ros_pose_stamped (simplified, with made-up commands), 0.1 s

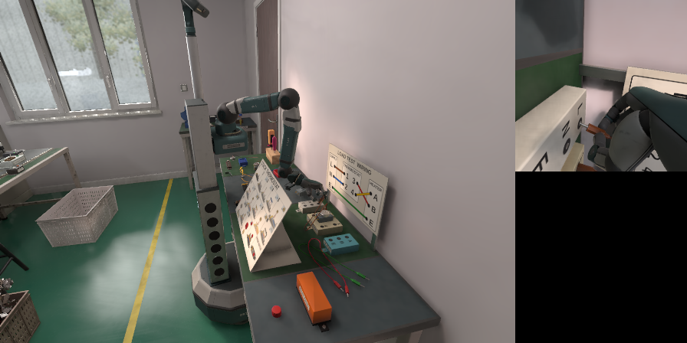R 421 -370 859, 8 -80 -59, 99 3 10, 0, tips 17 37 106, 18 57 107, 6 45 63. Base. Camera -170 -1275 1491, 26 88 -40, 95 -30 -4
pose: {position: {x: 0.4213, y: -0.3705, z: 0.8590}, orientation: {x: 0.640, y: 0.622, z: -0.280, w: 0.354}}
gripper: {position: 0.0000}
thumb: {thumb_x: 0.0171, thumb_y: 0.0367, thumb_z: 0.1058}
index: {index_x: 0.0185, index_y: 0.0573, index_z: 0.1073}
middle: {middle_x: 0.0063, middle_y: 0.0452, middle_z: 0.0625}
base: {forward: 0.0000, left: 0.0000, turn_left: 0.000}

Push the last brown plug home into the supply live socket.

pose: {position: {x: 0.4203, y: -0.3663, z: 0.8600}, orientation: {x: 0.638, y: 0.624, z: -0.279, w: 0.355}}
gripper: {position: 0.0005}
thumb: {thumb_x: 0.0191, thumb_y: 0.0462, thumb_z: 0.1013}
index: {index_x: 0.0200, index_y: 0.0490, index_z: 0.1033}
middle: {middle_x: 0.0063, middle_y: 0.0452, middle_z: 0.0624}
